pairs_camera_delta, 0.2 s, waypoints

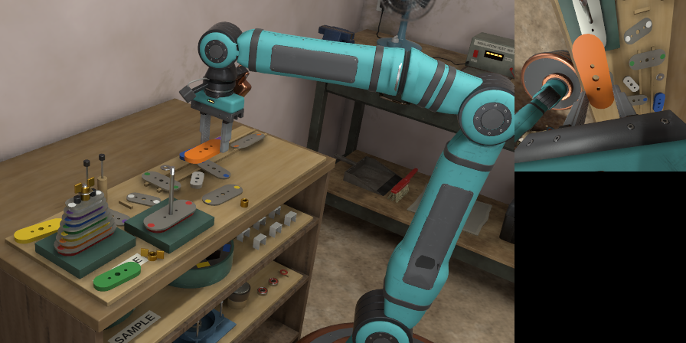R -95 -65 1369, -10 87 47, -82 -34 46, 44. Camera 772, 10 -88 -47

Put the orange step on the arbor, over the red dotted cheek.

position x=-38 y=+8 z=-50 rotation rx=-0.6 ry=-0.2 rz=+0.1 grip=-10
